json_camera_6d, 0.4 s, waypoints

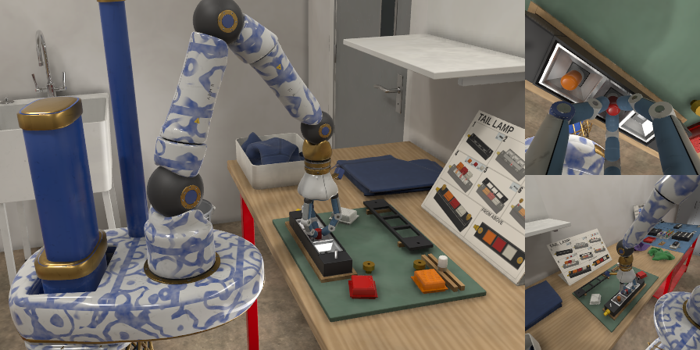R 130 129 1354, 4 94 35, 35 32 -88, 12, tips 0 -13 145, 13 8 145, -13 7 145. Base. Camera 676, -3 -93 -36
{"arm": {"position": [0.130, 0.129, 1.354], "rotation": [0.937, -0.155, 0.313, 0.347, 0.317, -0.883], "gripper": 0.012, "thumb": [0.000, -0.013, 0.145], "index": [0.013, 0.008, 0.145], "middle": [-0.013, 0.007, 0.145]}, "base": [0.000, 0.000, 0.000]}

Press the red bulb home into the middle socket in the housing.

{"arm": {"position": [0.130, 0.130, 1.355], "rotation": [0.938, -0.153, 0.312, 0.346, 0.317, -0.883], "gripper": 0.022, "thumb": [0.000, -0.019, 0.145], "index": [0.016, 0.010, 0.145], "middle": [-0.017, 0.009, 0.145]}, "base": [0.000, 0.000, 0.000]}
